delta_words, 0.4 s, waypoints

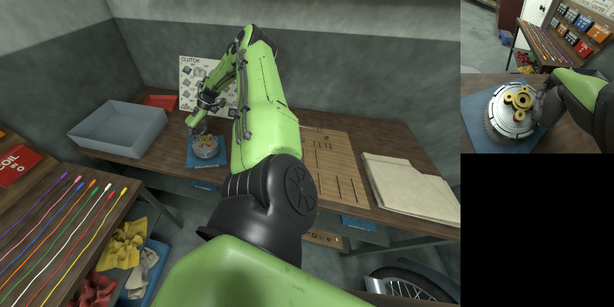R -146 521 505, 4 99 -9, -81 -2 -58, 1, tips 17 33 107, 19 55 109, 6 44 66, -10 42 58. Base. Head -66 52. Camera 613, 0 79 61, 100 0 0

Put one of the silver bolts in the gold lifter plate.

R right 0 open 11t500494500i499510499m500500504r500500503 B500500500
